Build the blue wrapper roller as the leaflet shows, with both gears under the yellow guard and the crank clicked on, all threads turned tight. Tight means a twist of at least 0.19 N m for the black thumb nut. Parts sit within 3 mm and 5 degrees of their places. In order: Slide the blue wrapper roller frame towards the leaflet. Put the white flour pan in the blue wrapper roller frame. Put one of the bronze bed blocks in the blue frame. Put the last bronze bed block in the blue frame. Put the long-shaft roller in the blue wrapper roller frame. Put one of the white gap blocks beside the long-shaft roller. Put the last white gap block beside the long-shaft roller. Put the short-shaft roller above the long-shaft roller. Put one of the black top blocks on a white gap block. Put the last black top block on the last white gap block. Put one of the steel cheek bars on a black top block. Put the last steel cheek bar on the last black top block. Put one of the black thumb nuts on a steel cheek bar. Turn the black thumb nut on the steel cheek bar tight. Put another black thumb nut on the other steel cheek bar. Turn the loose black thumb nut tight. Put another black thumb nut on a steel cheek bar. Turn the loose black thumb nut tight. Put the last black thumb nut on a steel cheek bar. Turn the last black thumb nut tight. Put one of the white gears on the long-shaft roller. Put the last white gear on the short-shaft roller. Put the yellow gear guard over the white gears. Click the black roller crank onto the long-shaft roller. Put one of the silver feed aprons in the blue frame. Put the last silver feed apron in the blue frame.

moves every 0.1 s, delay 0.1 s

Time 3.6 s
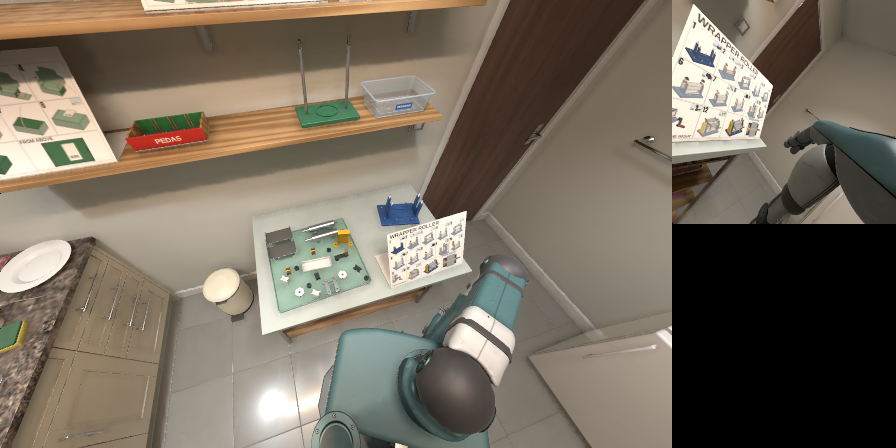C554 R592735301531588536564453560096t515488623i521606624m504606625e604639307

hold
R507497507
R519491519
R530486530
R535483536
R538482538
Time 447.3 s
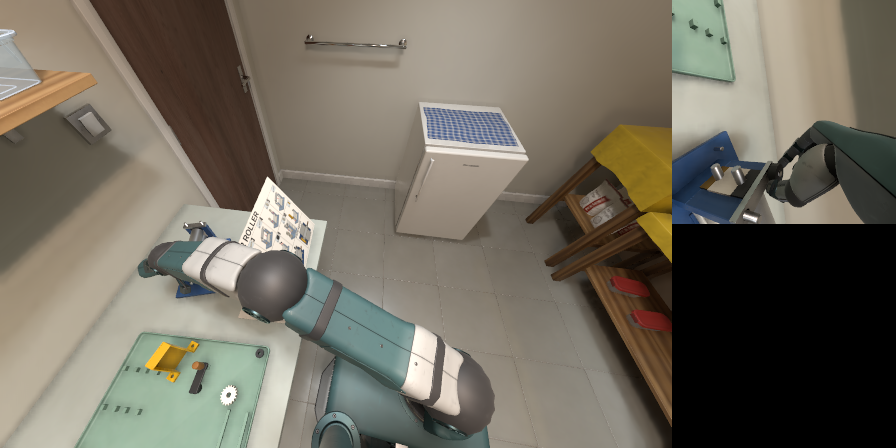C554 R367666324487584553403500477009t515530624i515566625m506543574e475583276

Rt505536482i507463481m500500497
R500499500497502499500m500500497
R500499501492506498500t504534484i506466483m500500497
R499498502485514498500t505531486i506469485m500500497
R499497504476524499500t504528489i505472488m500500497
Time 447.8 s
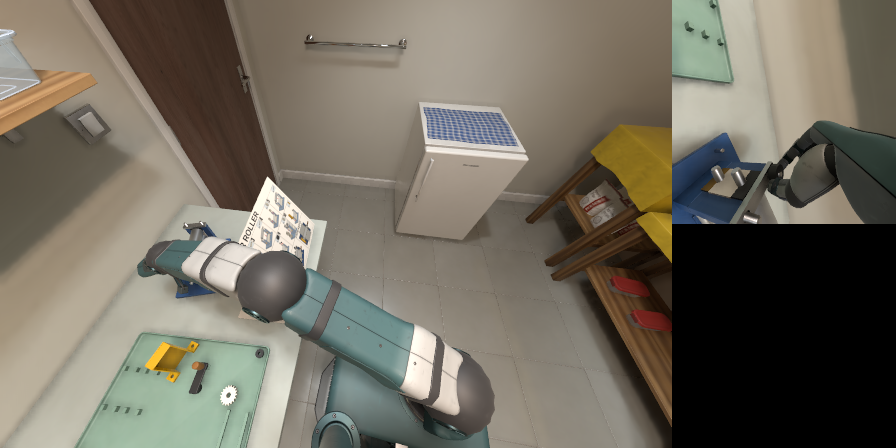C554 R366666324490587549402500480007t514532624i515563625m506544569e474584277

R499497506470533501500t505524491i504476491m500500497
R500498507468540504500t506521492i503478492m500500497
R501499506472538507500t507520493i501481493m500500497
R502499505479530508500t509519494i499482493
R503499503488519506500t511519494m500501498
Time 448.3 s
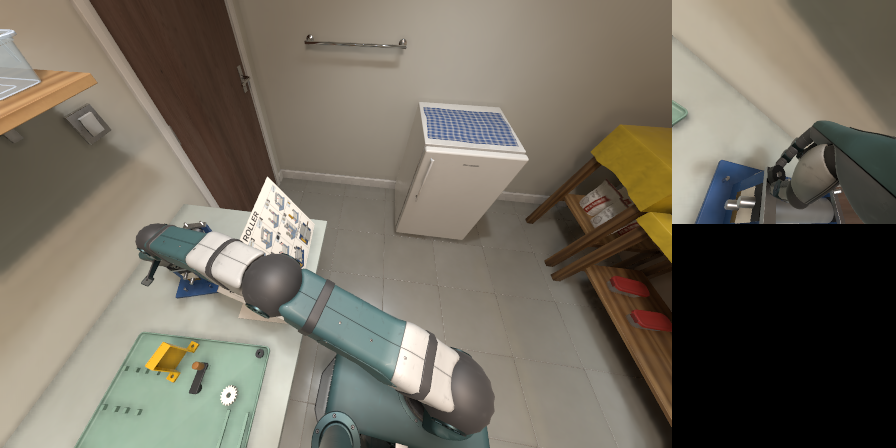C554 R366666325501600503407500537007t510531623i517563625m506544565e472592280

R501499501495509503500t511519494i503483494
Rm500501499
R500499499500500500500t512521493i503482493
Rt512522493i503481493
R500500499500500500500t512522492i503480492
hold
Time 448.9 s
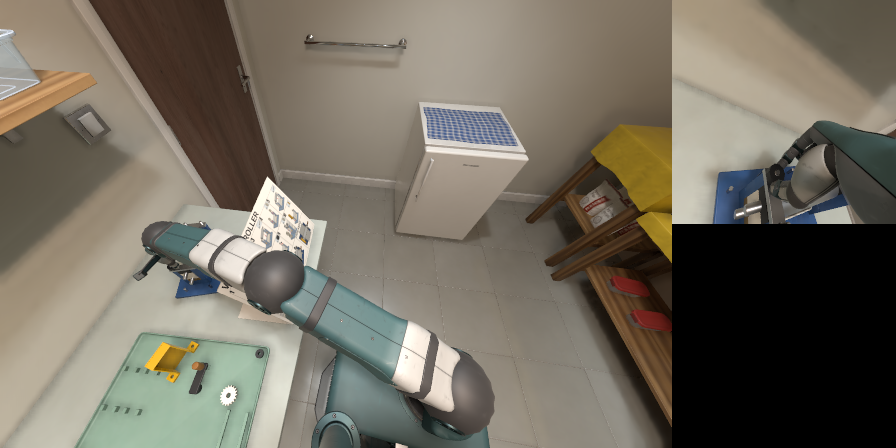C554 R367666325495600492415500553006t510532623i516562625m506545563e473591281

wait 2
R499499498t508513496i501488496
R499499498501499500500t501502500i500498500
R499499497t500498500i500502500
Rt500497500i500504500
R500499498501499499500t502493500i500506500m500500502
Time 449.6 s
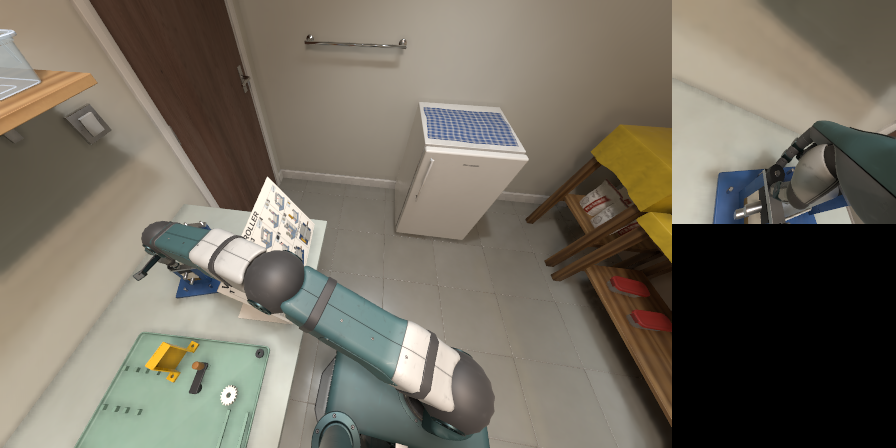C554 R367666325495600493415500552010t509530624i517564625m506545563e473591281

R500499499502497499500t505493500i499507500m500499506
R500500499505492498500i498504500m500498507
R500501499509486496500t503498501i498501500m500499507
R499500497517474493500m500500506
R500500495526464492500
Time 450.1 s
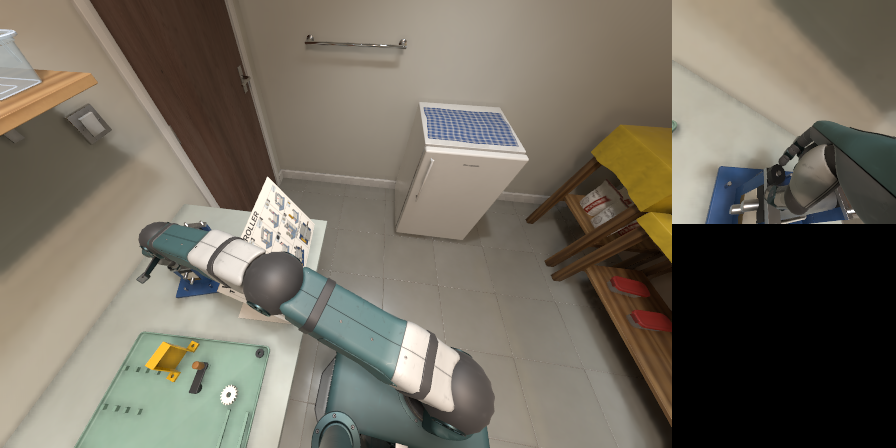C554 R367666325500600502408500539019t514522624i516570625m506543571e473592281

R501500494531461495500t501501500
R502501494531464499500
R502501495526473501500
R502501496518483502500
R501501498509492502500
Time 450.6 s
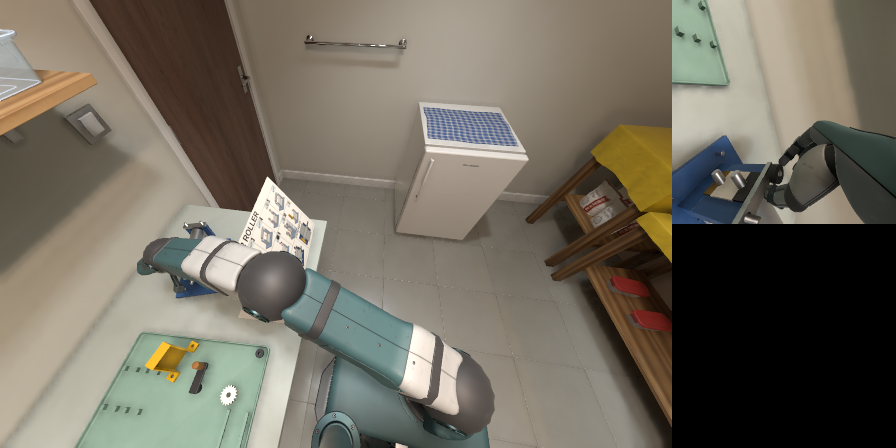C554 R367666324490587549402500481018t515523624i515570625m507544574e474585277

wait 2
R500499500500500500500
hold
Rt500505500i500495500
R501500500
Ri500495500
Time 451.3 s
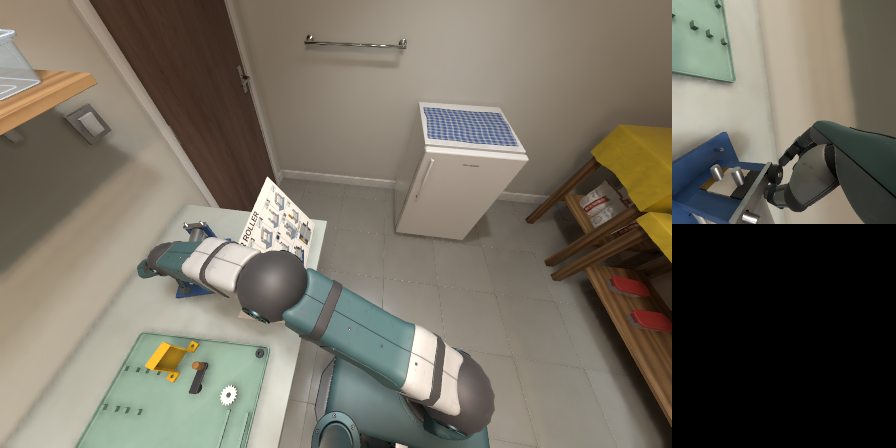C554 R366666324487584553403500476017t515524624i515569625m507544574e475583276

Rt500504500i500495500
Rt500504500i500495500
Rt500503499i500496499
Rt501516495i502483494m500500498
Rt503527489i505472488m500500497
R500500501499501500500t503527489i505472488m500500497
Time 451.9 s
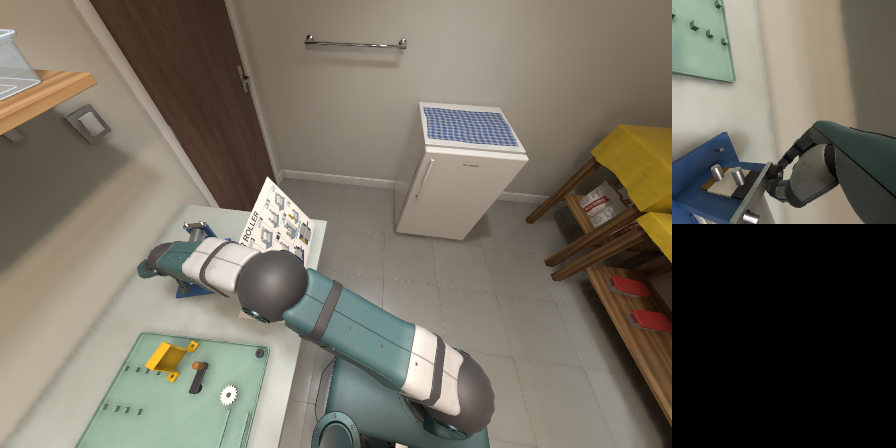C554 R367666324487584553403500476008t515531624i515563625m507544573e475583276

R500499501495504499500t503528489i505472488m500500497
R499498502489510498500m500500497
R499498504480519498500t502526490m500500497
R499498505473528499500t502525490i503474489m500500497
R499498506469537503500t503523491i502476490m500500497
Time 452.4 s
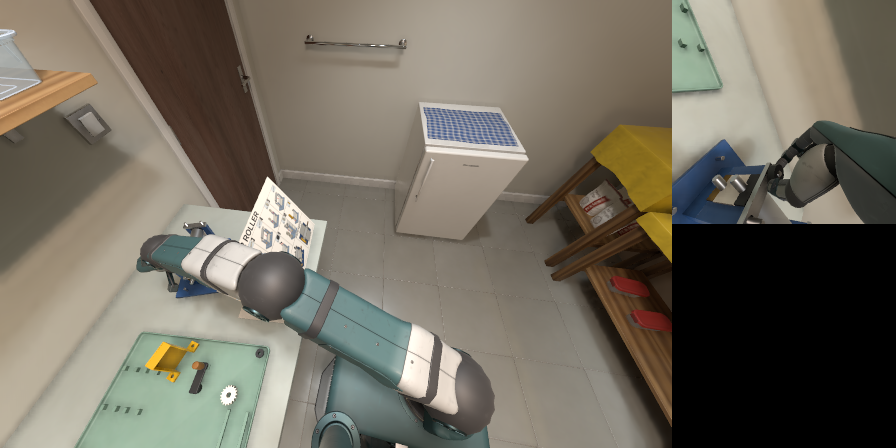C554 R367666325498593536400499496007t514531624i517563625m507544568e474586278

R501498507469540506500t505521493i502478492m500500497
R502499507476535507500t508520493i504481493m500500497
R503499506483525507500t509520494
R503499504491514504500t510519494i502483494m500501498
Rt511518495
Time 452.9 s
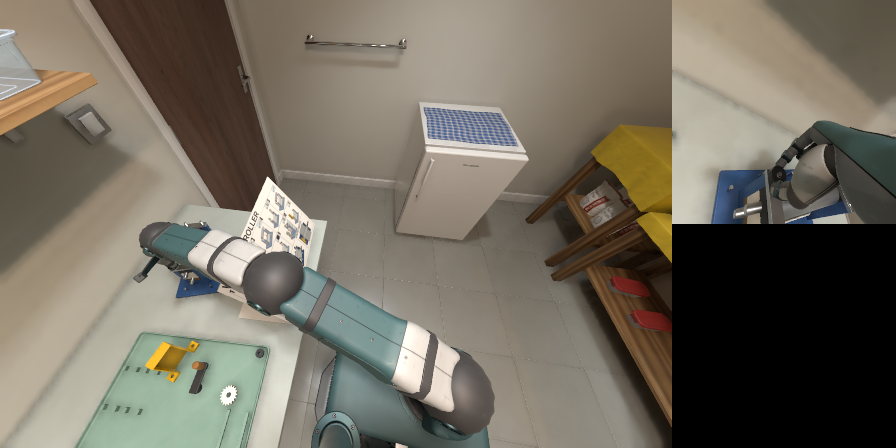C554 R366666325496600494414500550007t509531623i518562625m507544564e473592281

hold
Rt512519494
R501499500
hold
hold
Rt512519494i502484495
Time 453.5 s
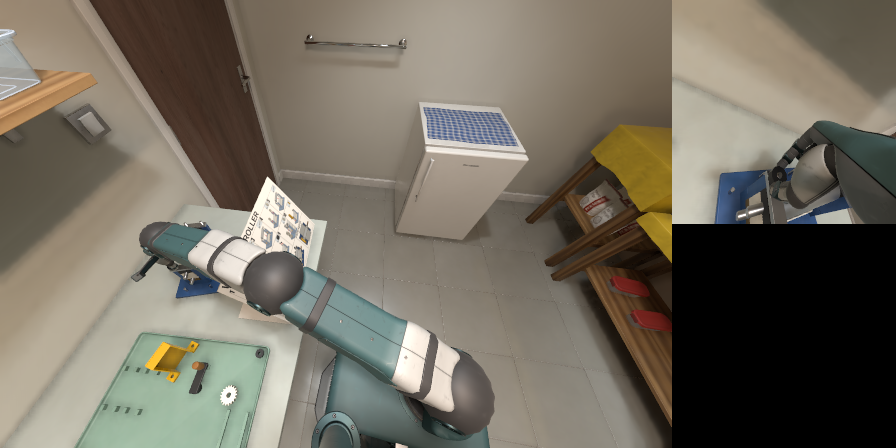C554 R366666324496600493414500552008t510530624i516562625m507545563e473592281

Rt511517495i502486495
R502500502t505507499i501494499
R502500503t500499500i500501500
R503500503t500497500i500503500
R502500503t500495500i499504500
R501500502500500500500t502493500i499506500m500499504
R501500500501499500500t503495500m500498507
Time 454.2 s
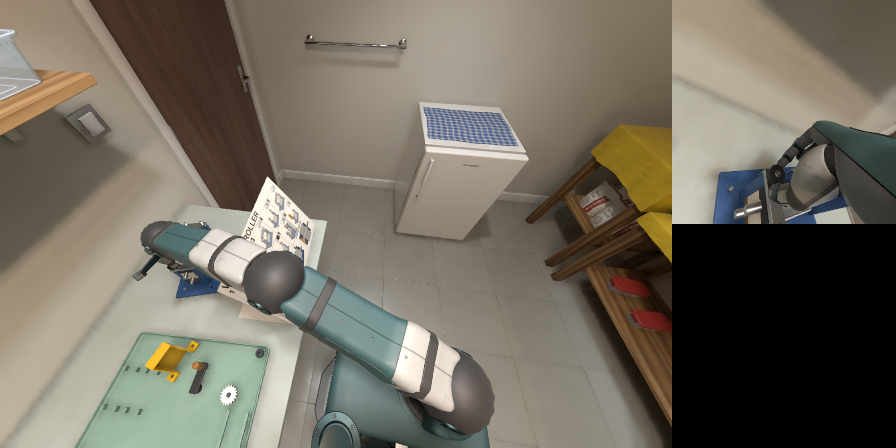C554 R366666325496600493415500552014t510526624i516567626m507545563e473592281

R500500499504494498500t504498500i500503500m500499509
R500499499508487496500
R499500497516476494500m499501504
R499500495524466493500
R500500494530462495500m500500502
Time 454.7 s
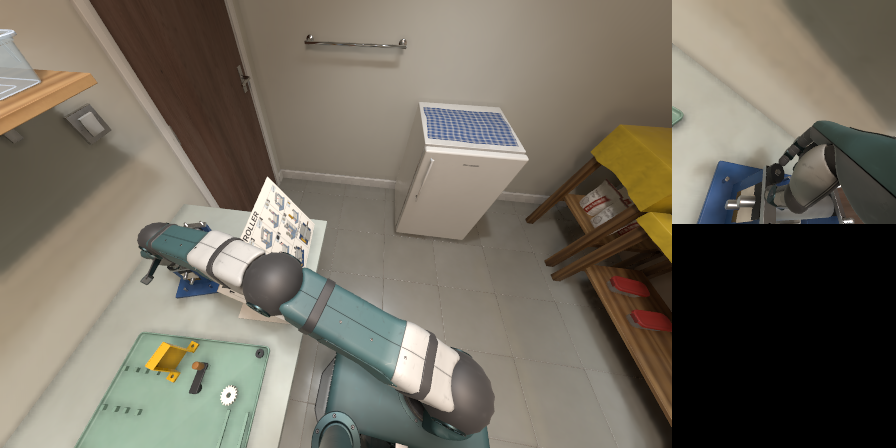C554 R367666325502599510404499529019t514523624i515571626m506544573e473592280

R502501494532463498500
R503501495527471500500m500500501
R503501496520481501500
R501501498511490502500
hold
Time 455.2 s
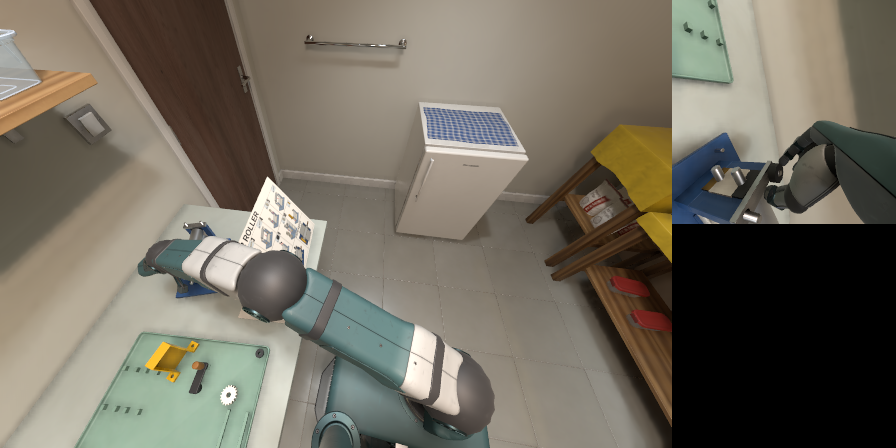C554 R367666324488585552403500478019t514523624i515571626m506543574e475583277

hold
hold
Rt501509501i500494500
hold
Rt501505500i500494500
Rt500503499i500496499
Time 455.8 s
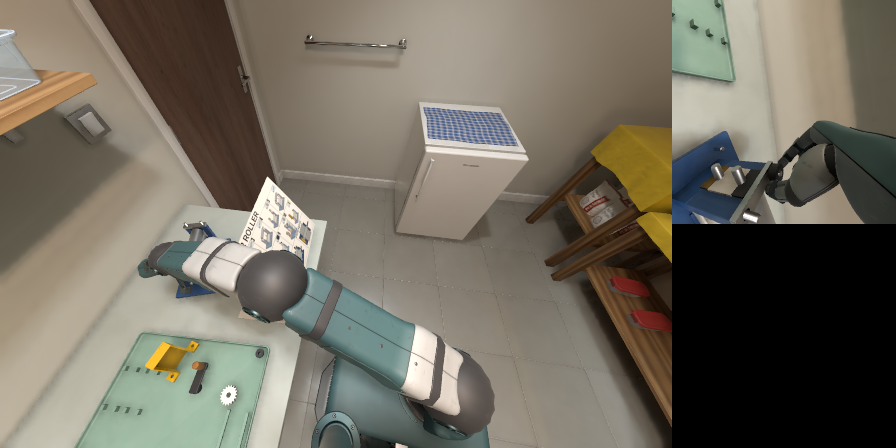C554 R367666324487584553403500476011t515529625i515567626m506543574e475583276

Rt501516494i502483494m500500498
Rt503528489i505473489m500500497
R501499500498502499500t503531487i505470487m500500497
R500499499493505498500t504535484i503465483m500500497
R500498501487512498500t507539479i498462478m500500497
R499496505478522499500m500500497
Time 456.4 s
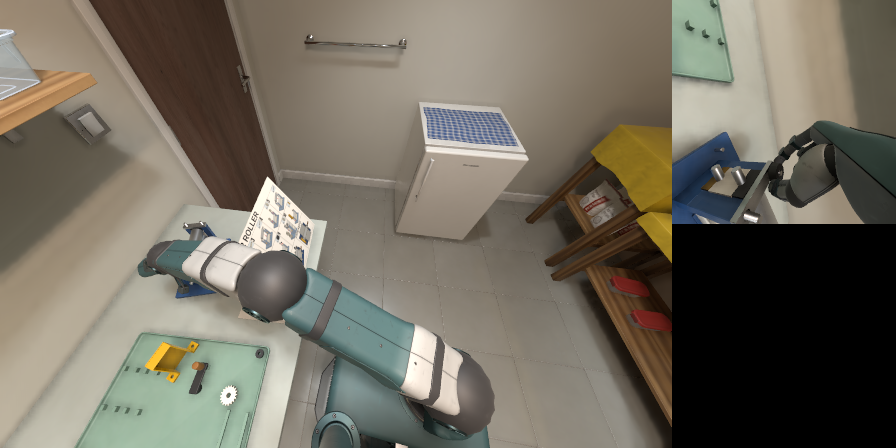C554 R367666324490586550402500480006t512532624i520563625m506544571e475584277

R499495507471531500500t512537482i504466482m500500497
R500496509469539504500t514533485i504471486m500500497
R501496509471540507500t516529488i502475489m500500497
R503497508478533508500t518525490i502478491m500500497
R502498504486522506500t516521492i501482493m500500497
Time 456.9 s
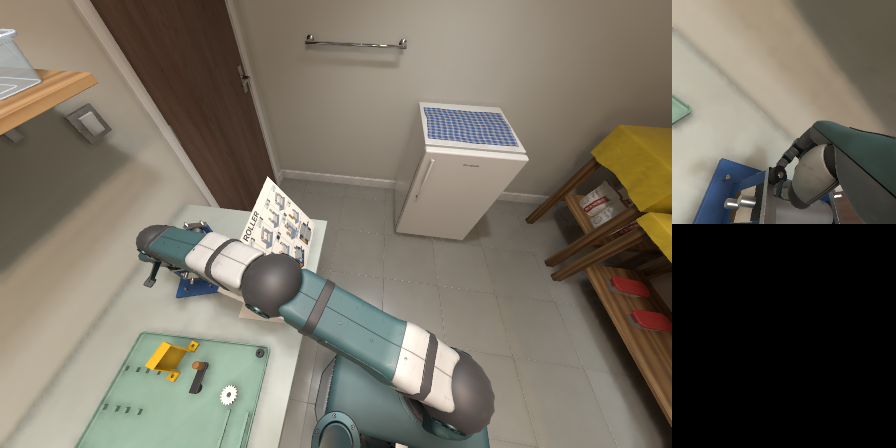C554 R366666325501600506406499534005t507533623i517562625m506544566e473592280

R501498501493511503500t516521492i499480492m500501498
Ri501481493
Rt514522492i502482493m500501499
hold
Rt508514496i501488496
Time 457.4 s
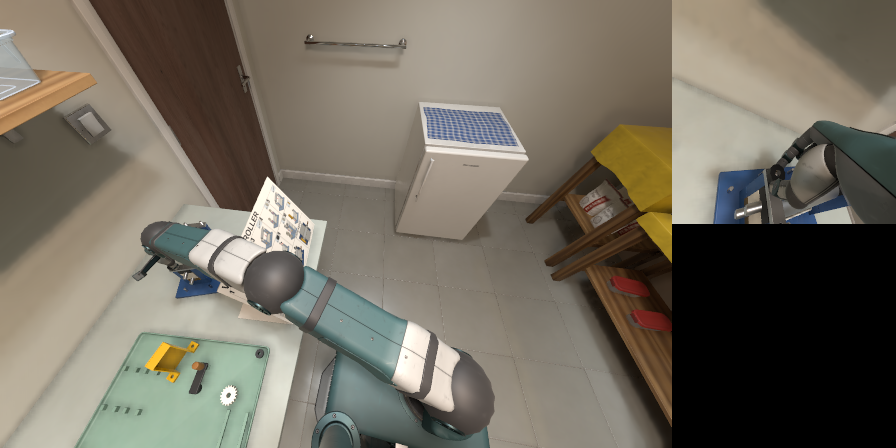C554 R366666325496600492415500552007t512531623i516563625m506545563e473592281

Rt501502500i501498500
Rt500498500i501501500m500500501
R501499501500500500500t500497500i501504500
Rt501493500i500506500m500499502
R501500501501499500500t503493500i499507500m500499505
R501500500502497499500t503496500i499503500m500498507
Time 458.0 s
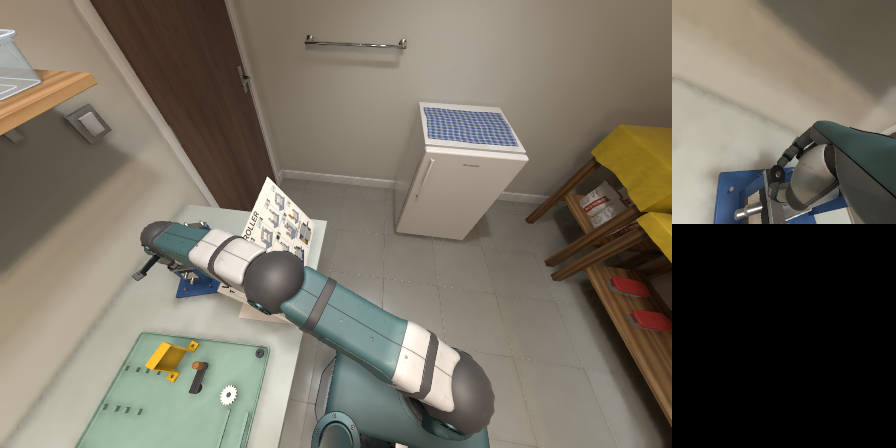C554 R366666325496600493415500552014t512527624i517567625m506545564e473592281

R500500499506491497500i499501500m500499507
R499500498512482495500m500500506
R499501496520471493500
R500500494527463493500
R501500494531461496500
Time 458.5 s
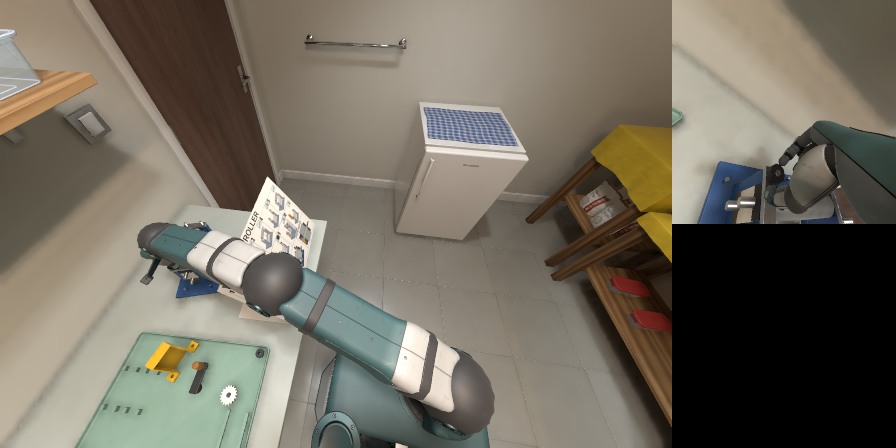C554 R367666325502599510404499529019t514523624i516571625m506543573e472592280

R502501495530466499500m500500501
R503502496524476502500
R502501497515486502500
R501500499507494501500
hold
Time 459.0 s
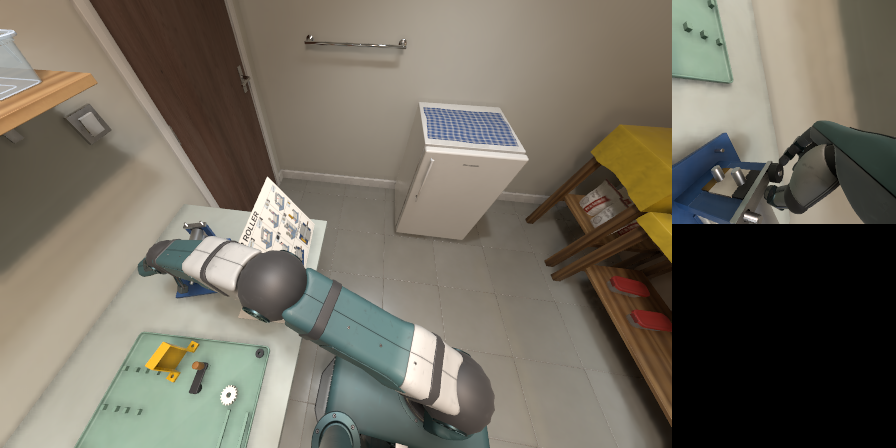C554 R367666324488585552402500478019t515523624i516571625m506543574e475583277

R501500500
hold
hold
Rt501508500i500492500
Rt501507499i500493499
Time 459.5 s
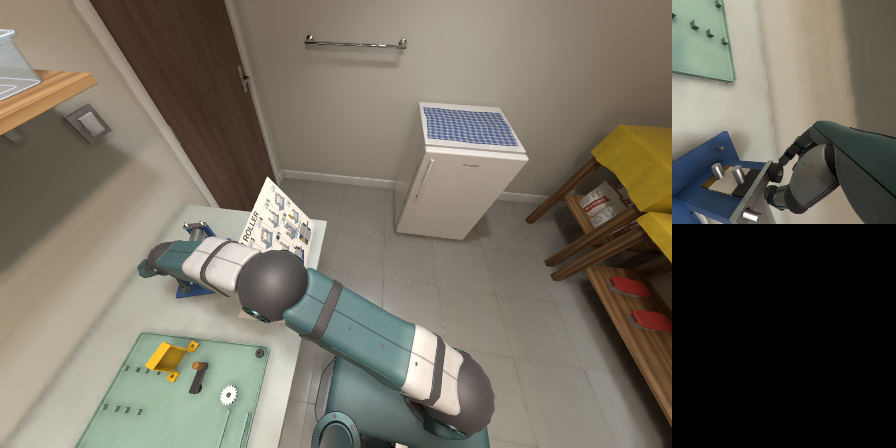C554 R367666324487584553403500476019t515523624i516571625m506543574e475583276

Rt500500501i499499500
Rt500502501i500501500
hold
Rt500505500
Rt501510497i501489497m500500499
Rt503526490i504473490m500500497
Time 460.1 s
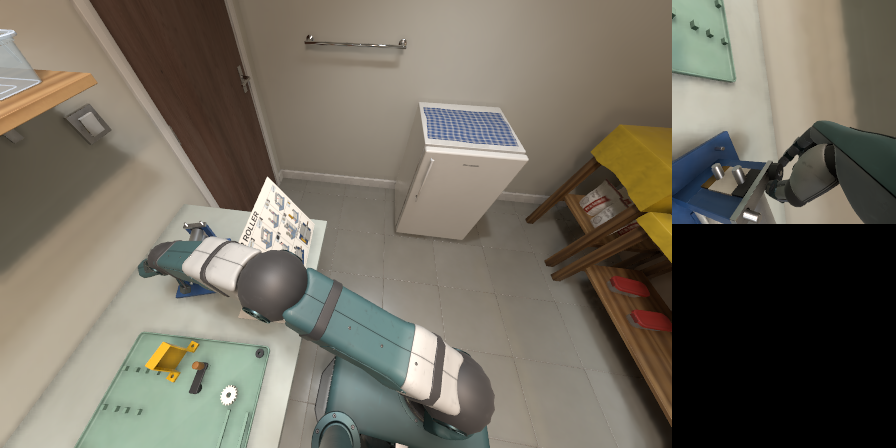C554 R367666324488584553403500477011t515530625i516568625m506543574e475583276

Rt505539480i507460480
Rt505541478i507460478m500500497
R500499500498501500500t506540478m500500497
R499499501494506499500t506539479i506463480m500500497
R498498502487512498500t507536482i506465483m500500497
R498497504478522498500t507533484i505468485m500500497
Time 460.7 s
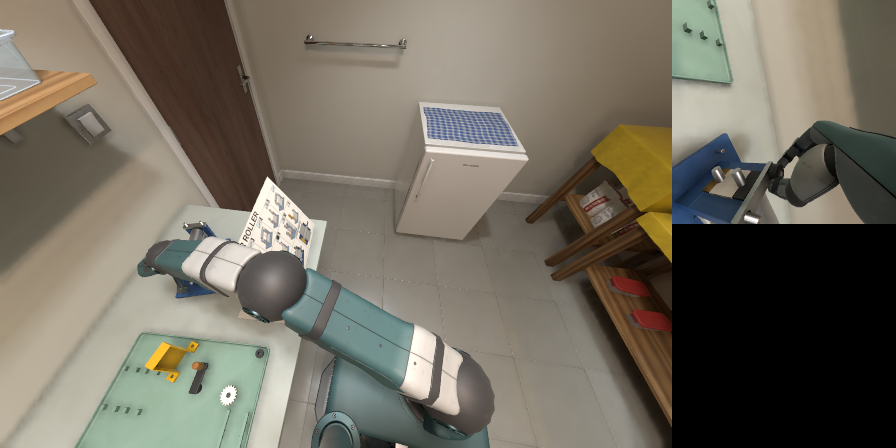C554 R366666324491587548402500482006t513532624i516564625m506543569e474584276

R498497506471532500500t507531486i504472488m500500497
R500498507468539504500t508528488i503476490m500500497
R501498505471539507500t508525490i503479492m500500497
R501498504478532507500t510523491i503481493m500501498
R502499503485522506500t513521493i503483494m500501498
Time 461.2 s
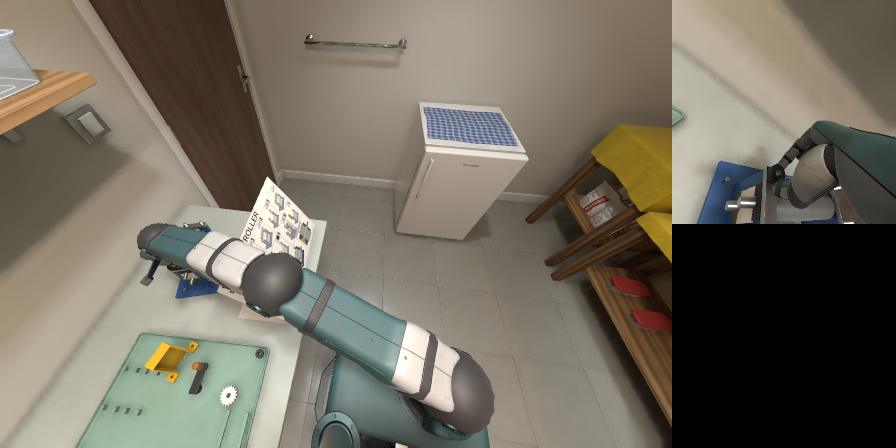C554 R366666325500600502408499539005t507533623i515562624m507544564e472592280

R501499501493511504500t515520493m500501499
R501499500498504501500i503484494m500501499
Rt516521493
Rt515524491i502481493
Rt508515496i501489497
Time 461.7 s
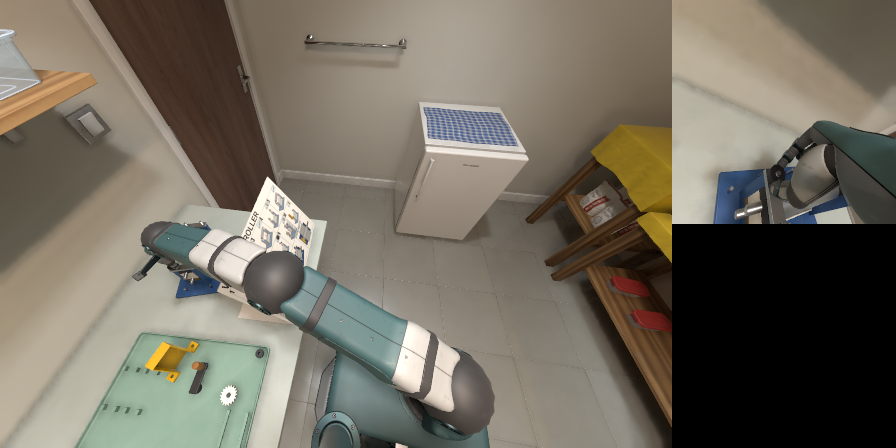C554 R366666325496600492415500552007t511532624i516563624m507545563e473592281

R500500501t499503499i500498499
Rt498499500i501502500
Rt498497500i500504500
Rt501492500i500507501m500499502
R501500501t504491500i499508501m500498506
Rt505494500i499503500m500498507
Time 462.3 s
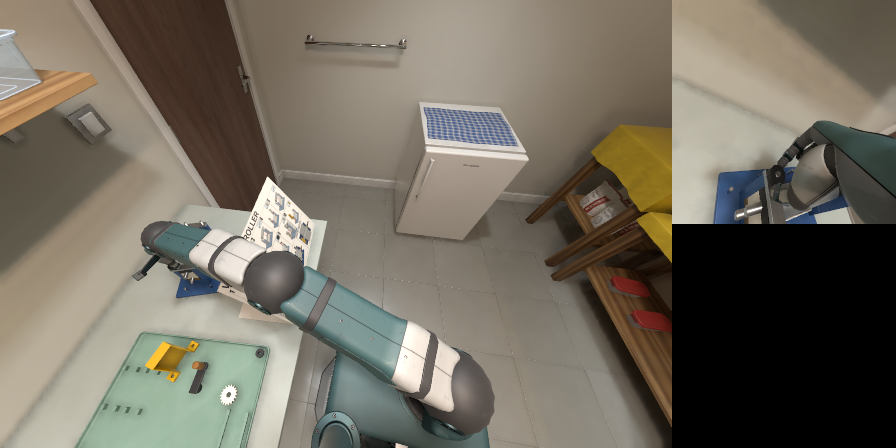C554 R366666325496600493415500552013t508527624i516567625m507545563e473592281

Rt505498501i499501500m500499507
Rm500500506
hold
hold
R500489500t501500500i500501500m500501501
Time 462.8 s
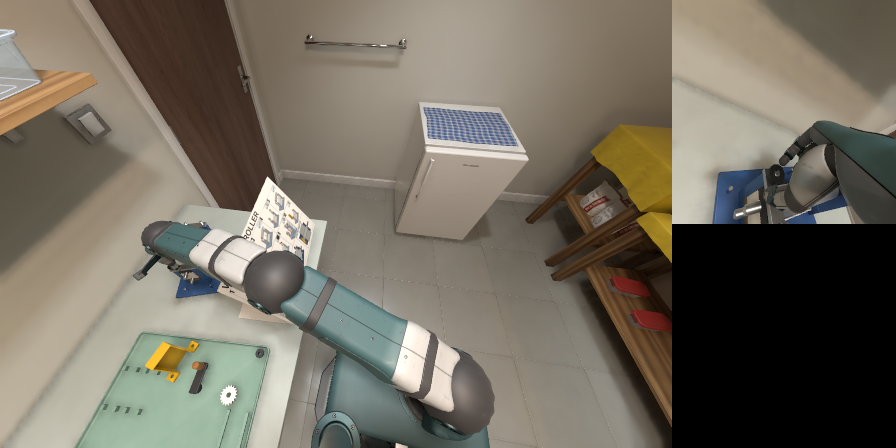C554 R367666326496600493415500552020t514522625i515571625m507543573e473592281

R500478501
R501474501
R501478501
R500487500
hold
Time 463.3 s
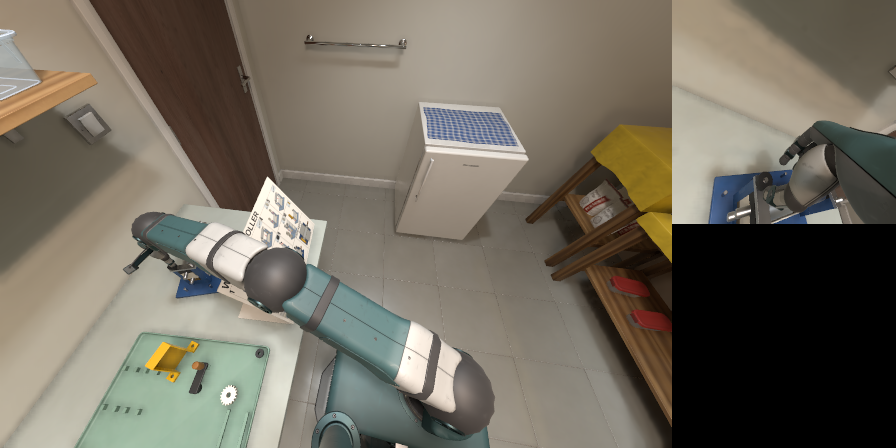C554 R367657326496600493415500552021t515522625i515572625m507544574e474588281

hold
hold
B503500502
B513500505
B528500511
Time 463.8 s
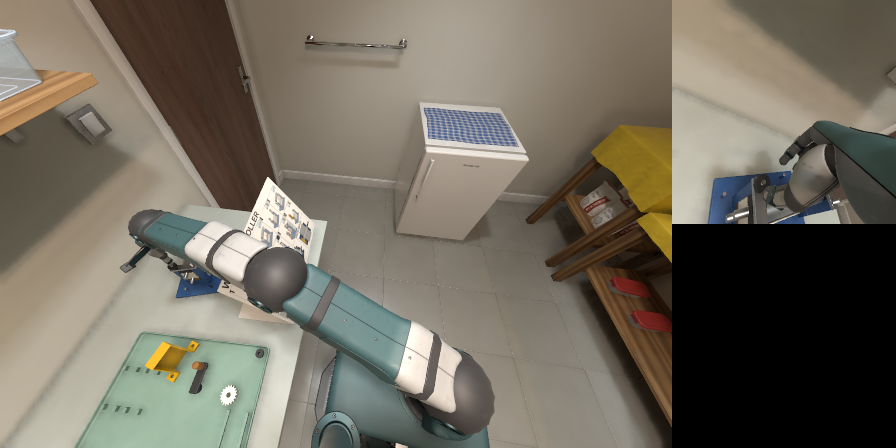C554 R367656326496600493415500552021t515522625i515572625m507544574e474588281

B543501516
R501500503 B553501520
B559501522
R500500499 B562501523
B561501524
